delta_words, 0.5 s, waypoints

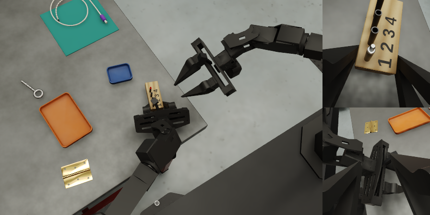R 96 642 303, -74 54 -40, -48 1 88, 33. L 43 817 325, -13 72 68, 98 -1 19, 39. Camera 845, 6 93 37, 100 -7 0

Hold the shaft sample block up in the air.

R left 55 away 40 tipaway 1 ccw 15 L left 15 up 55 near 10 cw 10 tipleft 1 close 10
